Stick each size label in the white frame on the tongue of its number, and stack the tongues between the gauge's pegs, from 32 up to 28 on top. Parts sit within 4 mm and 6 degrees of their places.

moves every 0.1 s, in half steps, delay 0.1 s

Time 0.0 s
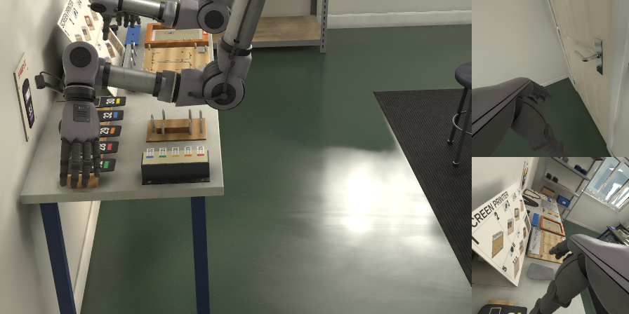C531 R404698760487599504530500595096t515488623i526605624m505606625r484606622l460602603e481673725 L410698564481598492476504597096t515512623i526395624m505394625r484394622l460398603e490674611

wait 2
Rr501490501l500498501
Rr504458494l505476507
Rr505437467l511447495
Rr504449447l512440467
Rr501477457l507461453
Rr500496479l502489466
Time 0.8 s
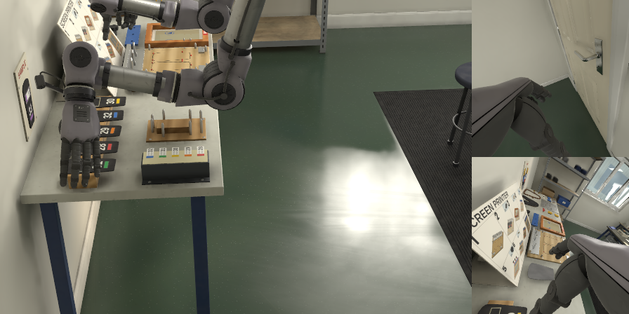C531 R404698760487599504530500595096t515488623i526605624m505606625r489543591l471548598e481673725 L410698564481598492476504597096t515512623i526395624m505394625r484394622l460398603e490674611

Rr500499493l499502485
Rr500500495l500501494
R508514513498498502500t500503501i500497501m500496500r500501496l500500496
R520536532495496509500t500507501i499493501m500493500
R541562553492494513500t500510501i499490501m500490500
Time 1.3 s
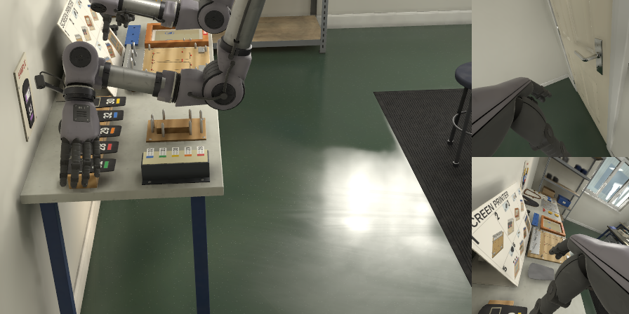C531 R404699761486599504530501595096t515488623i526605625m505605625r489540567l473538560e482673726 L410698564481598492476504597096t515512623i526395624m505394625r484394622l460398603e490674611

R560578567486492518500t500511501i499490500m500489500
R576582568481490521500t500510500i499490500m500489500
R582572555475490522500t500511500i499490500m500489500
R587560533466492519500t500511500i499490500m500489500
R590548510462492515500t500511500i499490500m500489500
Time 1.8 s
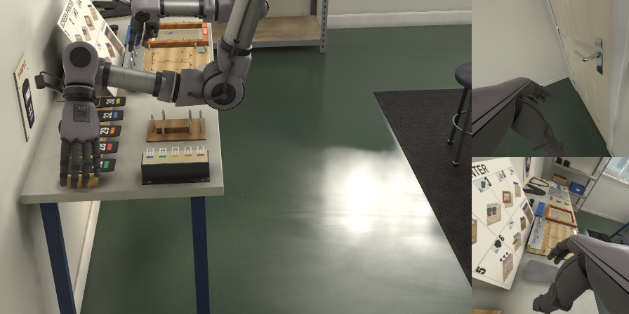C531 R419717776471595488521519596069t515504625i524588626m505589625r489540566l473537560e510672750 L410698564481598492476503597096t515512623i526395624m505394625r484394622l460398603e490674611

R597536489455496510500t500511500i499490500m500489500
R603526470450500503500t500510500i499489500m500489500
R609514453447506495500t500509500i499489500m500489500
R611506441446510489500t500509500i499489500m500489500
R599500440452512486500t500510500i499493500
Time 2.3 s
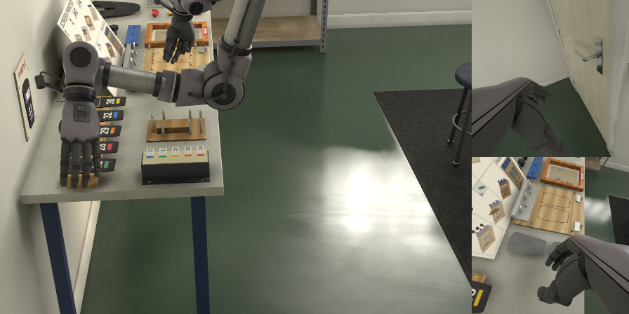C531 R445726770465581452518556581036t515520625i523572626m505571625r489540566l473537560e536648778 L410698564481598492476503597096t515512623i526395624m505394625r484394622l460398603e490674611

R580496449460510487500t500510500i499493500m500495500
R550494467474506489500t500504500m500496500
Rm500499500
R502500498498500498500t500506498i500496498m500495498r500500499l500500499
Rt500502500i500500499m500499500r500499500l500501500
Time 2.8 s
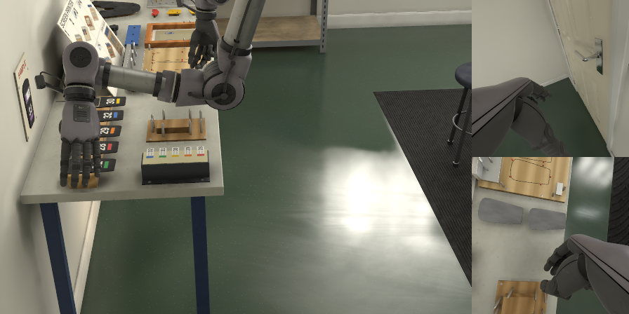C531 R462725759467567434530574560017t515530625i522562626m505562625r489540566l473537560e539629791 L410698564481598492476504597096t515512623i526395624m505394625r484394622l460398603e490674611

R500500500i500501500r500500501l500500501
Rr500500501l500500501 B500502504
B499506514
B499512529
B498518544
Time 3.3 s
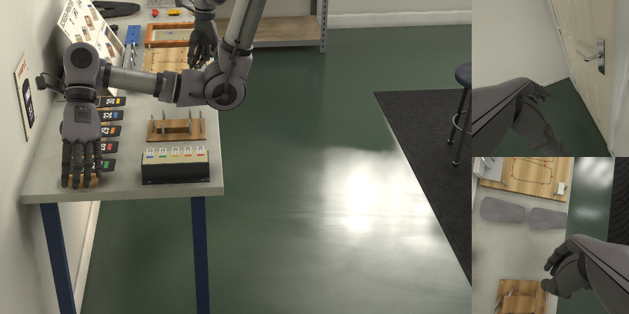C531 R461725757468567433529574561014t515532625i522562625m505561625r489540566l473538560e537629790 L412698562481598492474503597096t515512623i526395624m505394625r484394622l460398603e491674610

B497523556
B496528566
B495530571
B495532576
B495531576
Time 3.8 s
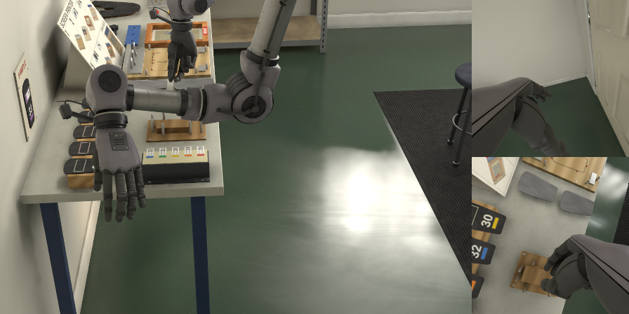C531 R446725731482567428516574565014t515532625i522562625m505561625r489540566l473538560e514629779 L438698530483598488455503589096t515512623i526395624m505394625r484394622l460398603e506674593

B495530574
B495528568
B497524556
B498520547
B498513532
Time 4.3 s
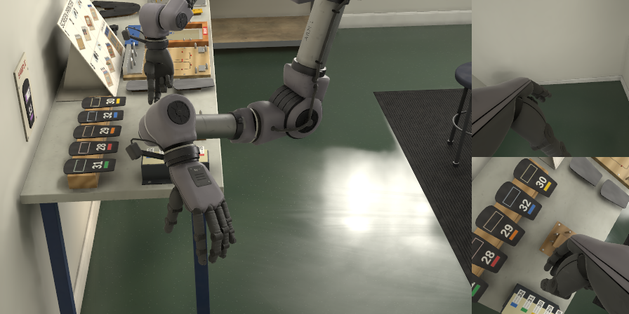C531 R437725696501567426499574567014t515532625i522562625m505561625r489540566l473538560e490629759 L480698499487598484434503575096t515512623i526395624m505394625r484394622l460398603e529674577

B499507518
hold
hold
hold
hold
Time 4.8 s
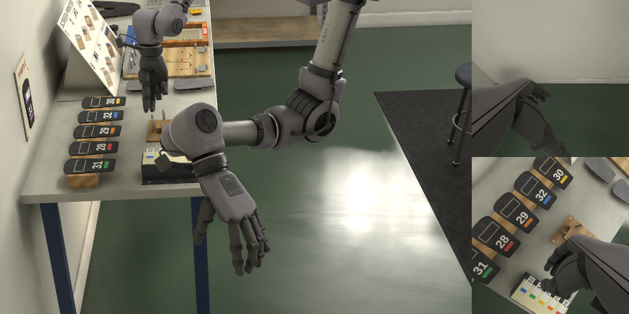C531 R435725687506567426495574567014t515532625i522562625m505561625r489540566l473538560e485629754 L490698493488598483430503571096t515512623i526395624m505394625r484394622l460398603e535674574

hold
hold
R499510496498500500500
R501524492494500499500
R502544482490502499500
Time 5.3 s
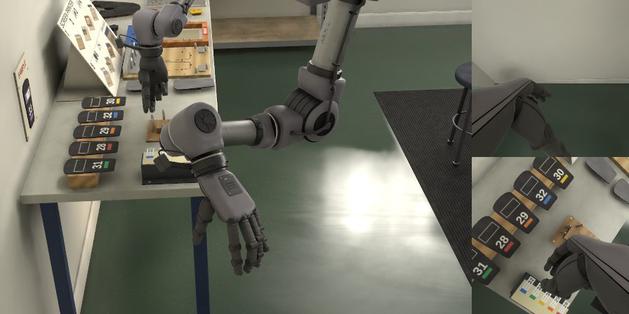C531 R435726687506566425495575566014t515532625i522562625m505561625r489540566l473538560e486630753 L490698493488598483430504571096t515512623i526395624m505394625r484394622l460398603e535674574

R503558475488502500500
R504564471486500498500
R502564473486500498500
R501550478488500500500
R502532486492500501500
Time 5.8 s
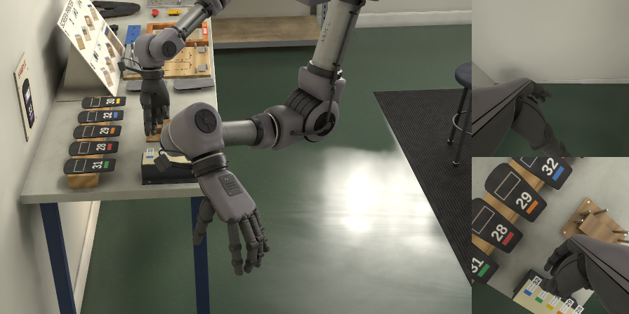C531 R436741680506556418496583556014t515532625i522562625m505561625r489540566l473538560e497648741 L490698493488598483430504571096t515512623i526395624m505394625r484394622l460398603e535674574

R499514496
hold
R500500500
hold
R502502498
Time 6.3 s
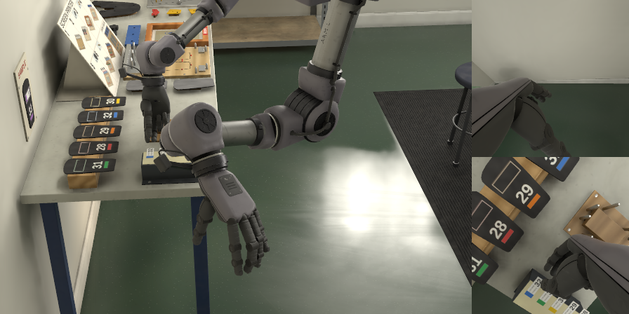C531 R436744678506554416496584554014t515532625i522562625m505561625r489540566l473538560e498652737 L490698493488598483430504571096t515512623i526395624m505394625r484394622l460398603e535674574

R501510492498502498500
R502522484494502499500
R503528475494500499500
R502526473494500499500
R500518474
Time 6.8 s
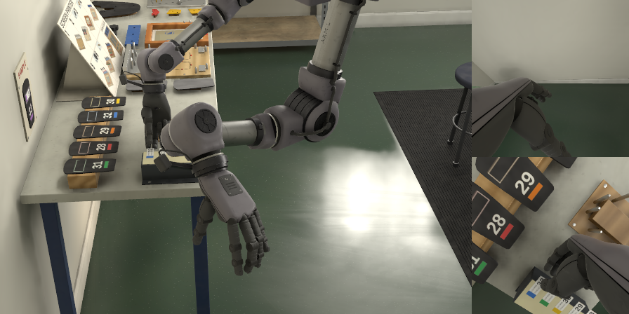C531 R437748675506551414497586551014t515532625i522562625m505561625r489540566l473538560e499656733 L491698493488598483430504571096t515512623i526395624m505394625r484394622l460398603e535674574

R501508476t500503500i500498500m500498500
R502502486t500506500i499495500m500495500
R499498494t500506500i499495500m500495500
Rt500506500i499494500m500495500
R500496500t500506500i499494500m500495500
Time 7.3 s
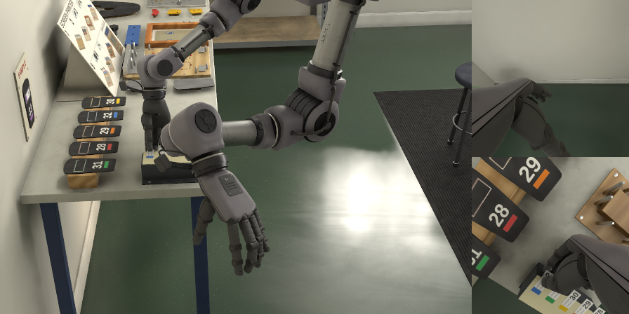C531 R437749670506550414497586550005t515537625i521557626m505556626r489540566l473538560e501660728 L491698493488598483430504571096t515512623i526395624m505394625r484394622l460398603e535674574

Rt500501500i499494500m500494500
Rt501506498i500498499m500499499r500500499l500500499
R500500500t501510496i500498498m500498498r500500497l500500498
Rt501514494i500497497m500498497l500500497
Rt501512496r500500497
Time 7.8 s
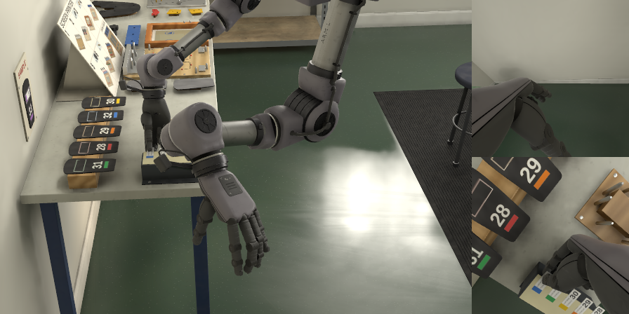C531 R437749670506550414497587550000t515540624i521553625m505553625r489540565l473538559e501660728 L491698493488598483430504571096t515512623i526395624m505394625r484394622l460398603e535674574

Rt501512496i500495498m500496498r500500497l500500498
R501498504t501510497i500496499r500500497l500500498
R501486504t501509497i500497499m500497499r500500497l500500498
R499472504t501507498m500498499r500500497l500500498
R495458509t501506498i500498499r500501497l500500498
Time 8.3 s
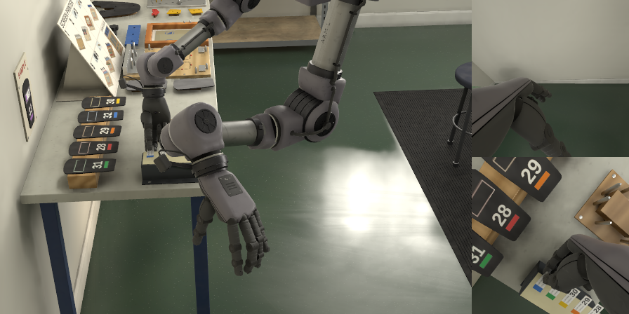C531 R437747670506550414497586550000t515541624i521553625m505553625r489540560l473538555e501659729 L491698493488598483430504571096t515512623i526395624m505394625r484394622l460398603e535674574

R489454512502500500500l500501498
R470462530508500501500t501505499m500499500r500502499
R449478553514498502500r500501501l500501500
R433490570516498502500
R426496579518498502500
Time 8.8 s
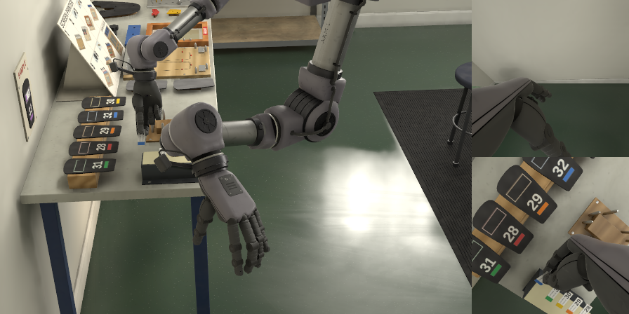C531 R429739679506557418496582557000t515541625i521553625m505554625r488542558l473539553e493651738 L491698493488598483430504571096t515512623i526395624m505394625r484394622l460398603e535674574

R424498581520498501500t500504498r500500501
R422500583522498501500l500500501
R422500581523500503500
R424500581523500503500i500498500r500499501
R424498583525498503500
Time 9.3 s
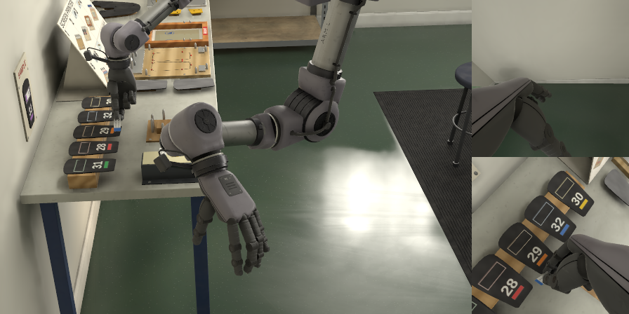C531 R409739701506571430494571571000t515541624i521553625m505553625r488542559l473539554e477645742 L490698493488598483430504571096t515512623i526395624m505394625r484394622l460398603e535674574

R422498583524498501500
R428500576522498501500
R433502572520500501500
R449502555516500502500
R468502535510500503500
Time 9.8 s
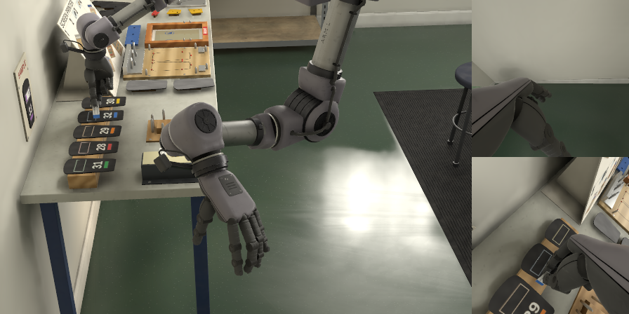C531 R390739722506583444493556583000t515541624i521553625m505553625r488541560l473539554e465647736 L490698493488598483430504571096t515512623i526395624m505394625r484394622l460398603e535674574

R486502516
hold
R500500500502500500500
hold
hold
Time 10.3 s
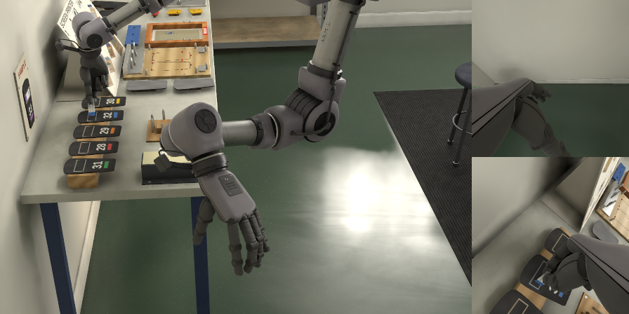C531 R387739725506585447492553585000t515541624i521553625m505553625r488541560l473539554e462648733 L491698493488598483430504571096t515512623i526395624m505394625r484394622l460398603e535674574

R501508492499498506500
R502516486500498512500
R503522492507498509500
R501524504519498506500
R497522506529500504500
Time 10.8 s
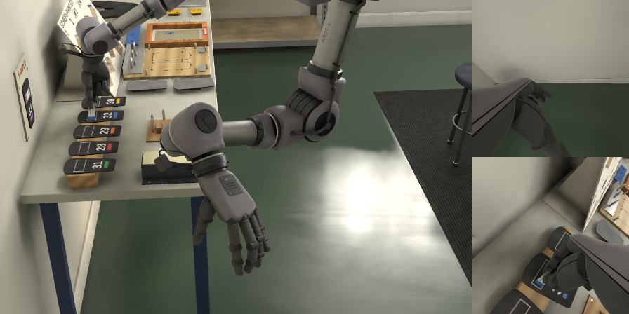C531 R387742724502587451488549586000t515541624i521553625m505553625r489541560l473539554e465651732 L491698493488598483430504571096t515512623i526395624m505394625r484394622l460398603e535674574

R500520502535500503500
R501516496539500505500
R501510494543500504500
R501506492543500504500
R501506490541500505500
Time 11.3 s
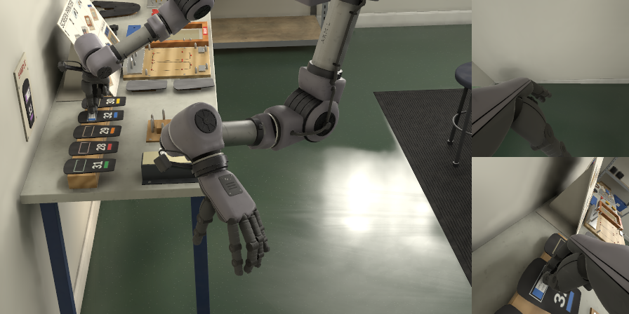C531 R387747725499598482486518597000t515541624i521553625m505553625r488541560l473539554e467661719 L491698493488598483430504571096t515512623i526395624m505394625r484394622l460398603e535674574

R503506490539500505500
R503506490535500505500t501503499
R505510489527500504500t500501500i500499500m500499500
R509514493516500502500t500499500i500500499m500500499
R509518495i500500499m500501500
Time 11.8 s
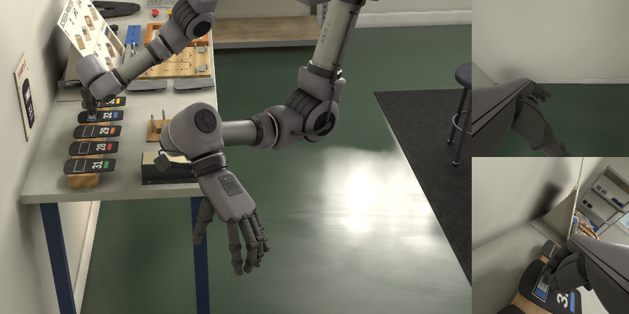C531 R387747724494599511486488598000t515542624i521554626m505554626r488541560l473539554e468668704 L490698493488598483430504571096t515512623i526395624m505394625r484394622l460398603e535674574

R510520497t500497501i500500499
R510518499500502498500t500495501i500500499m500501500
R510518501t500492502i500502500m500502500
R510516503t500486502i501506500m500506500r500500502l500500502
R509514507500500498500t500479503i501510500m500511500r500499504l500499503
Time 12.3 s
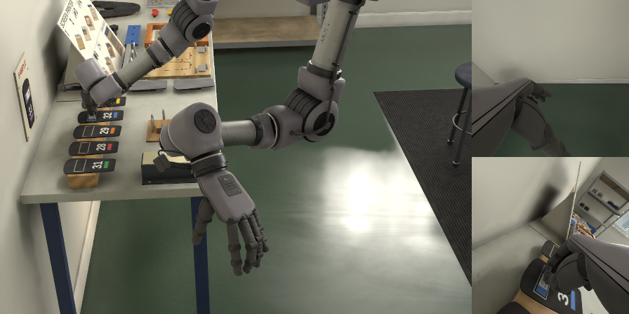C531 R387748723494599513487486598000t515544622i521558625m505557625r489541560l473539554e468669702 L490698493488598483430503571096t515512623i526395624m505394625r484394622l460398603e535674574

R509514507t500472502i501514499m500515499r500499504l500499504
R507512507t500468502i501511499m500516498r500500503
R507510507t500465503i500505500m500516499r500500502
Rt499465504i500500501m500515500l500500501
Rt498477505i500501501m500509501r500500501
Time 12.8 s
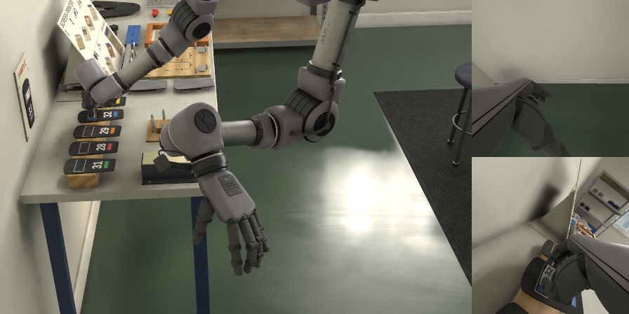C531 R387748724494599513486486598027t517530620i523572625m505571624r489540565l473538559e468669702 L490698493488598483430504571096t515512623i526395624m505394625r484394622l460398603e535674574

Rt498490504i500498500m500504501
hold
Rt498492502i501506500m500502501
R512520500t497487502i501509500m500503501
R512524502t497484502
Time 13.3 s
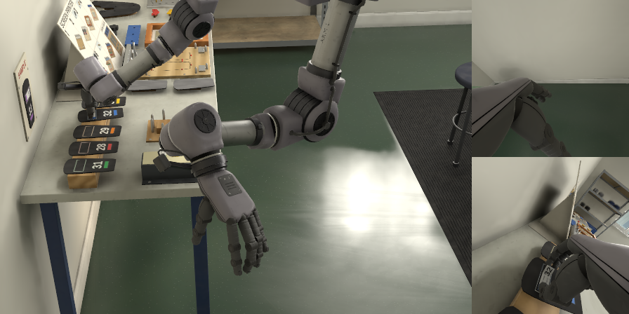C531 R387747724494599513486487598036t517524623i523574625m505577625r489540566l473538559e468669703 L490698493488598483430503571096t515512623i526395624m505394625r484394622l460398603e535674574

Rt497482502m500502500
R515526504t497481502
R515526506t497479502
R515528508t497479502
R515528508t497479501
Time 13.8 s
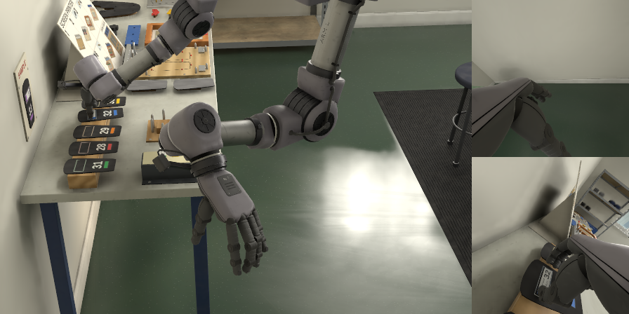C531 R386747726494599512486487598046t515519624i523580625m505580625r489540566l473538559e468669704 L490698494488598483430503571096t515512623i526395624m505394625r484394622l460398603e535674574

R517530508t498480500
hold
Rt498483500
Rt498485500
hold
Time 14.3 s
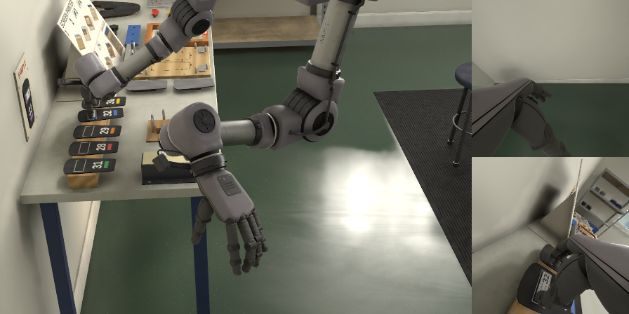C531 R386747728494599511486488598053t515512625i523580625m505580625r489540566l473538559e468668706 L490698494488598483430503571096t515512623i526395624m505394625r484394622l460398603e535674574

R518528496t498484499i500502500m500502500
R512514496
R504498497i500501500
R499490506
R497482521t499497499
R497484537t501510500
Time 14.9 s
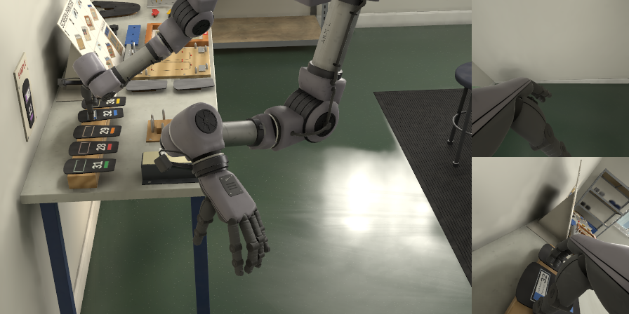C531 R387746728495599512486487598069t513498624i524582625m505582625r489540566l473538559e467668706 L491698493488598483430504571096t515512623i526395624m505394625r484394622l460398603e535674574

R500494542t502513501
R499502536t502512500
R499506524
R500510512t500503500
R501514504
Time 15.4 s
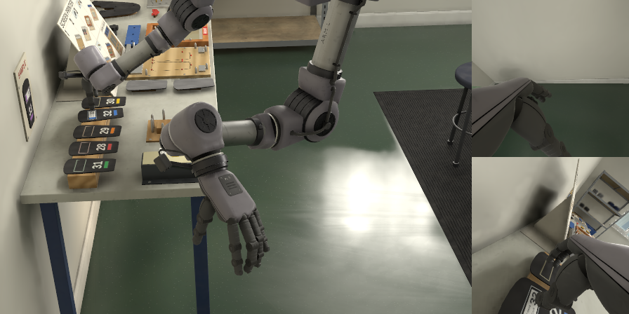C531 R386744737495599513486486598055t515511624i524582625m505582625r489540566l473538559e466665711 L490698493488598483430504571096t515512623i526395624m505394625r484394622l460398603e535674574

R502514498
R503512495
R504508497
R504508499
hold
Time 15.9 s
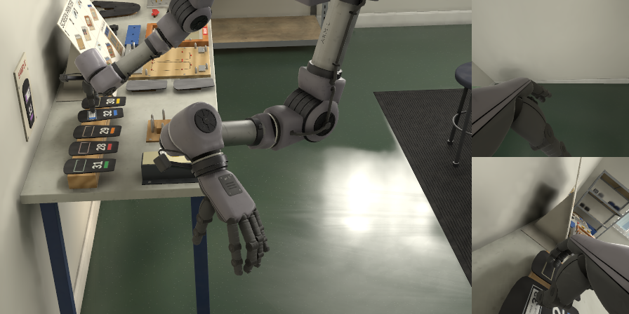C531 R386746737495599513486486598054t515512624i524582625m505582625r489540566l473538559e466666709 L490698493488598483430504571096t515512623i526395624m505394625r484394622l460398603e535674574

Rt501499500
R504506499t501501500i500498500m500498500
R506498497498500498500t501505500i500495500m500495500
R505488495492500497500t500508500i499492500m500491500
R505468489481500494500t500510500i499490500m500490500
R509454481473500492500t500511500i499489500m500489500
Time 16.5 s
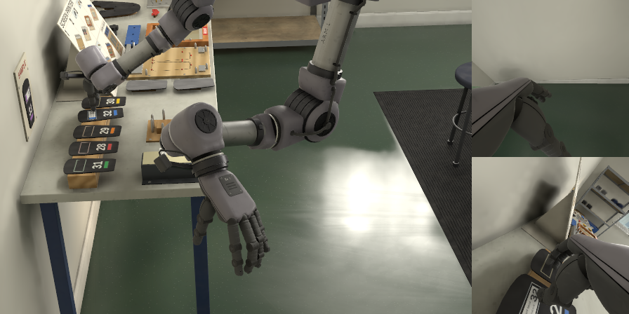C531 R387745736496600508486491599042t515518624i523575625m505575625r489540566l473538559e467665712 L491698493488598483430504571096t515512623i526395624m505394625r484394622l460398603e535674574

R534464465466502490500t500510500i499489500m500489500
R559480448463502493500t500509500i500495500m500495500
R578492437461502493500t500503500i500495500m500495500
R586496434461502493500t500503500
R588500432461502495500t500502499i500497499m500497499
